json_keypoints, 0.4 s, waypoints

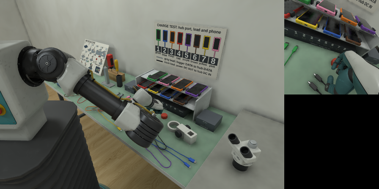R 351 -479 805, 18 13 -97, 59 -81 0, 9, tips 18 30 106, 18 64 108, 6 43 74, -10 40 66, -21 39 60. Base. Camera -463 -483 1442, 85 7 -52, 6 -100 -4
{"arm": {"points": [329.1, -494.7, 921.8, 342.7, -467.2, 804.9, 359.6, -490.5, 805.0], "thumb": [17.5, 30.1, 106.1], "index": [17.7, 64.2, 108.3], "middle": [6.4, 43.4, 74.3], "ring": [-9.6, 40.3, 65.7], "little": [-21.5, 39.1, 60.1]}, "base": [0.0, 0.0, 0.000]}

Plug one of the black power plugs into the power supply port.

{"arm": {"points": [306.1, -480.4, 903.2, 324.6, -457.8, 785.9, 334.5, -484.9, 785.8], "thumb": [17.6, 29.9, 106.0], "middle": [6.6, 43.7, 74.3], "little": [-21.6, 38.7, 59.4]}, "base": [0.2, 0.0, 0.000]}
